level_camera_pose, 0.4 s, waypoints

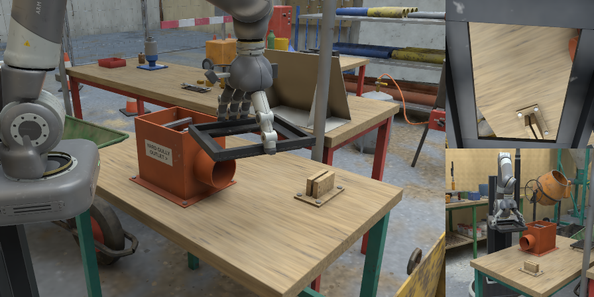R 58 305 865, 1 100 0, -36 0 93, 152, tips 0 -103 169, 30 103 169, 0 103 169, -30 103 170. Base. Camera 545, 0 37 93, 100 1 0
R514576466501600500464500593152t500500500i500500500m500500500r500500500 B500500500

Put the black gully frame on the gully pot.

R497570489500600500510500600152t500537512i500482508m500480508r500479509
